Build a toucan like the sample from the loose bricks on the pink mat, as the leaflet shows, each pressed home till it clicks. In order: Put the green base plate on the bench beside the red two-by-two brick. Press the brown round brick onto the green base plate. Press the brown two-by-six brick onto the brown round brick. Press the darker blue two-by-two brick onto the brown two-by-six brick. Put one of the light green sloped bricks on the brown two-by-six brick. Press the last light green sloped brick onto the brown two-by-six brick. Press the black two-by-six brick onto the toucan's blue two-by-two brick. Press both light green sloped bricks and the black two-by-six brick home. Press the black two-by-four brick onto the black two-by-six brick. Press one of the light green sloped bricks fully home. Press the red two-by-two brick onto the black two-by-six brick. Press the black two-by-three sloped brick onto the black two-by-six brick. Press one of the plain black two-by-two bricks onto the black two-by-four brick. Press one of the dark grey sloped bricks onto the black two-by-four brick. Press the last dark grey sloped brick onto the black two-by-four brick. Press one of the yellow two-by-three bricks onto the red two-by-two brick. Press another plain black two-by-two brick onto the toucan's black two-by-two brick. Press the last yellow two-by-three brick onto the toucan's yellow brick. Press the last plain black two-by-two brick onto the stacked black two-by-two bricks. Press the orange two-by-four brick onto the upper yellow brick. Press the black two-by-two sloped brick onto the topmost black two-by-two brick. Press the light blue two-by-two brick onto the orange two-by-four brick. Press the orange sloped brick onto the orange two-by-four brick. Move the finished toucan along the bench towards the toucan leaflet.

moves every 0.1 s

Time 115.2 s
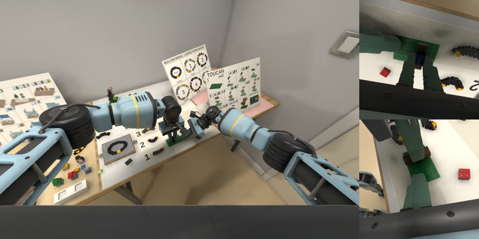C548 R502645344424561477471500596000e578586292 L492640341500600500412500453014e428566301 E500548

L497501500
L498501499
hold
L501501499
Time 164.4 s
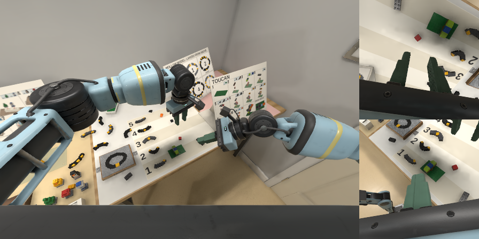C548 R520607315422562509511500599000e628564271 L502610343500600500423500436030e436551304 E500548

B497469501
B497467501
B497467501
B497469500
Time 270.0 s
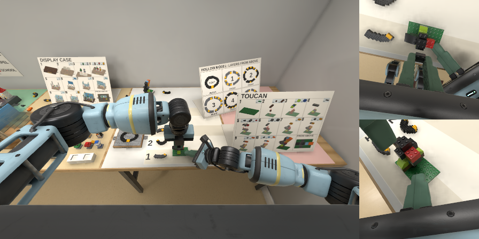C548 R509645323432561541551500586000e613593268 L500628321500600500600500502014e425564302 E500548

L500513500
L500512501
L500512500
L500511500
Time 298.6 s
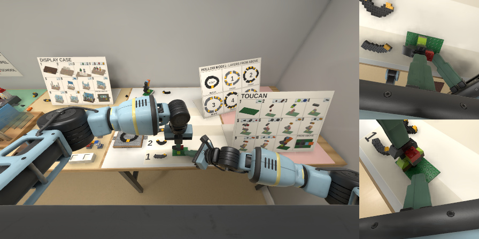C548 R509645323432560541551500586000e613593268 L499632325500600500600500501000e426568301 E500548

L499502500
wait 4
L500502500
hold
L500501500
L500498500
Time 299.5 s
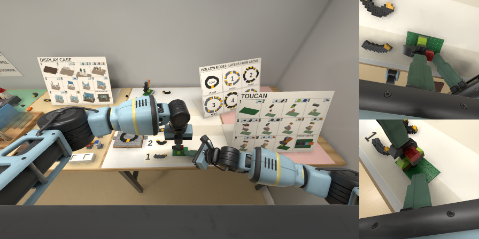C548 R509645323432560541551500586000e613593268 L499632325500600500600500501000e426568301 E500548

L500493500
L500489501
L500488501
Le500492502
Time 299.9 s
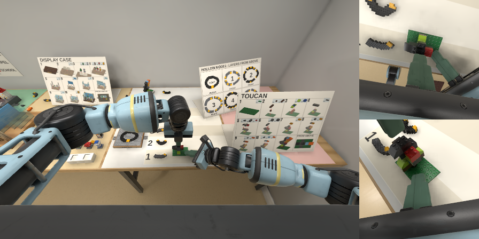C548 R509645323432560541551500586000e613593268 L499627325500600500600500501000e426566301 E500548

L501498500
hold
hold
R502504499 L490489498500498500500
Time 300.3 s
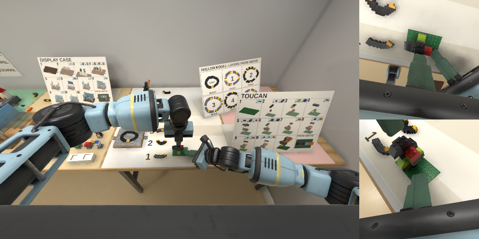C548 R509645323432560541551500586000e613593268 L499627325500600500600500501000e426564302 E500548

R504499498 L479478494500496500530
R511492494 L465476490500493500500
R517482490e519484493 L455481486500490500500
R519471488e523478493 L450485484500488500500
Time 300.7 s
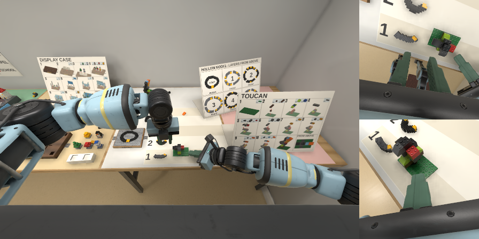C548 R514639320433562541552500586000e618590266 L483617320500600501599500514030e411560299 E500548

R516463488500499500500e522475495 L448487484499488500500
R507458490e516477500 L447490483499488500500
R497455492500498500500 L447491484500488500500
R485459486 L447492484499487501500
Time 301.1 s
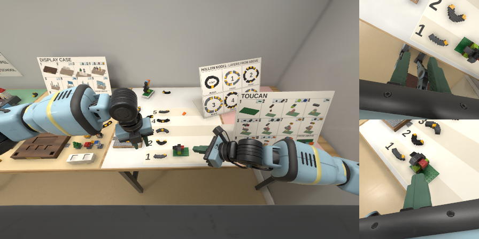C548 R516621316432562540550500586000e625580266 L460612313500600501595499531030e390557288 E500548

R477465479500498500500 L447492483499487501500
R473471474500498500500 L448491483499488500500e458489461
R472476473500498500500 L448490483500488500500e461487457
R476484477 L448491484500488500500e464489454
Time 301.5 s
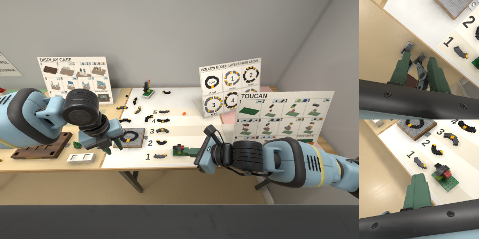C548 R505609305431561538548500588000e619582271 L438608306500600501587499549030e371553272 E500548

R483490484 L448491484499488500500e468490452
R492496492 L448491484499488501500
R498498498500499500500 L448490484500488501500
R500501500 L448491483500488500500
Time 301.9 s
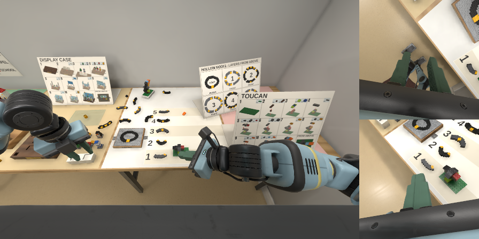C548 R501607302431562537547500588000e615584274 L415604299500600501577500564030e359549249 E500548

L448490483499488500500
L447490484499488500500
L448491484500488500500
L448491484500488501500
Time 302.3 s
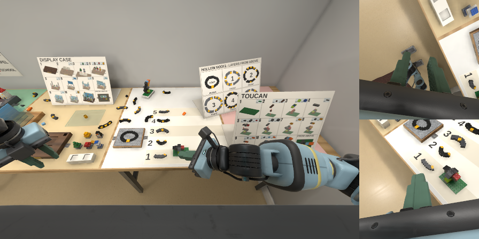C548 R501607302431562537547500588000e615584274 L392599292500600501564499577030e354545227 E500548

L448491483499488501500
L448491484500488500500
L448490484500488500500e503498468
L448490484500488500500
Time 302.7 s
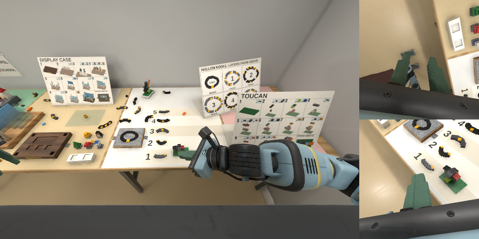C548 R501607302431562537547500588000e615584274 L369595285500600500550499587030e354542210 E500548

L448491484500488501500
L448491484499488501500
L450491485500489500500
L459493487500491500500e502501491
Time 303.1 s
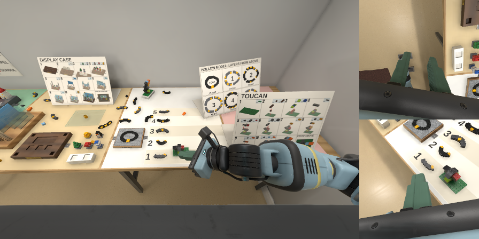C548 R501607302431562537547500588000e615584274 L347591278501600500534499594030e356541202 E500548

L471495490500493501500
L485497496
L496499499
hold
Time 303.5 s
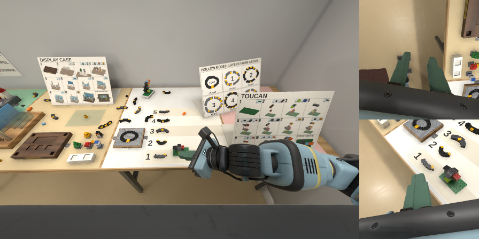C548 R501607302431562537547500588000e615584274 L342590276500600500530500595030e356541200 E500548

hold
hold
B500502499
B501506497
B501510495
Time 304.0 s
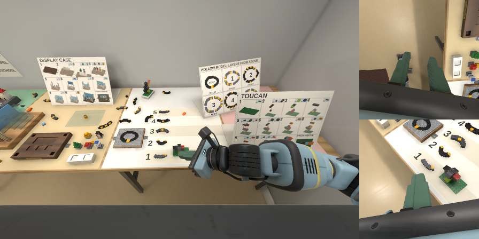C548 R501607302431562537547500588000e615584274 L342590276499600500530500595030e356541200 E500548

B502514494
B502518493
B503522491
B503525489
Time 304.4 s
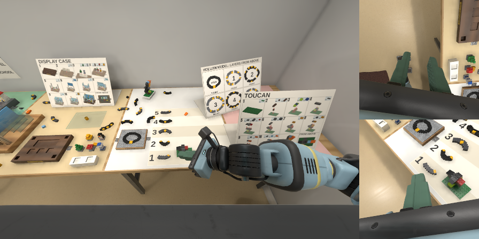C548 R501607302431562537547500588000e615584274 L342590276499600500530500595030e356541200 E500548

B503528488
B504530487
B504533485
B504535484
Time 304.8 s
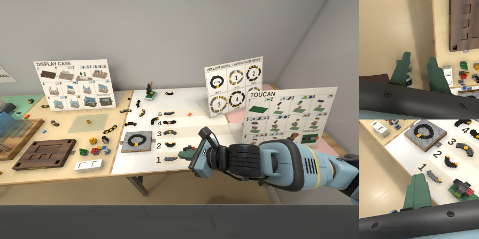C548 R501607302431562537547500588000e615584274 L342590276500600500530500595030e356541200 E500548

B504536484
B505537484
B505538484
B505539483
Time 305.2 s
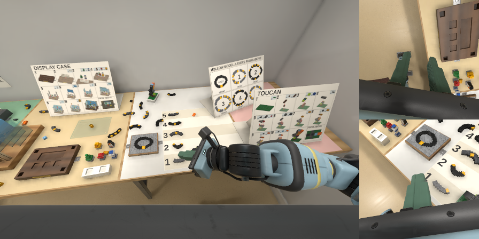C548 R501607302431562537547500588000e615584274 L342590276500600500530500595030e356541200 E500548

B505538483
B505537484
B504536485
B504534485
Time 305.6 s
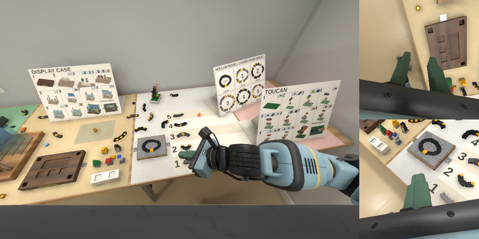C548 R501607302431562537547500588000e615584274 L342590276500600500530500595030e356541200 E500548

B504532485
L500500500 B504530487
B503528488
B503524490
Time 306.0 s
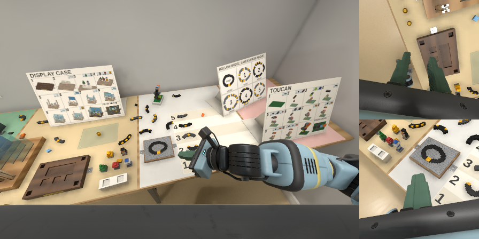C548 R501607302431562537547500588000e615584274 L342590276500600500530500595030e356541200 E500548

B502521491
B502517493
B502513494
B501509496
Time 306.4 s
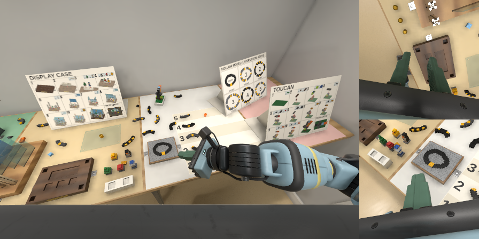C548 R502607302431562537547500588000e615584274 L342590277500600500530500595030e357541201 E500548

B500505497
hold
B500503499
B499507497
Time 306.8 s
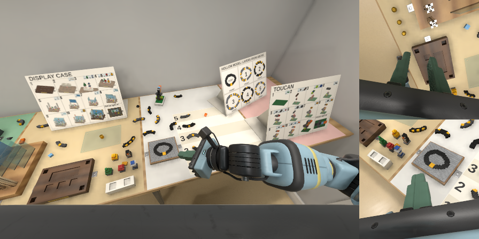C548 R501607302431562537547500588000e615584274 L342590277500600500530500595030e356541201 E500548

B499512495
B498517493
B498521492
B497523490
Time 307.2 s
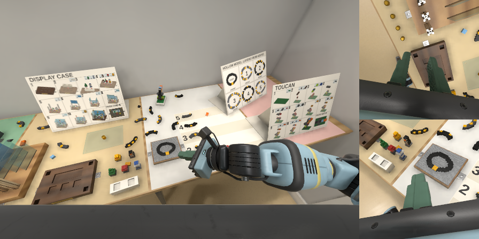C548 R501607302431562537547500588000e615584274 L342590276500600500530500595030e356541200 E500548

B497526489
B497529488
B497532487
B496534485
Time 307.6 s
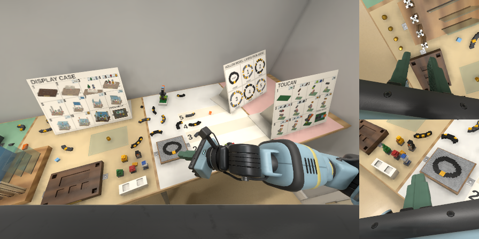C548 R501607302431562537547500588000e615584274 L342590276500600500530500595030e356541200 E500548

B496536485
B496537484
B496538484
B496538484
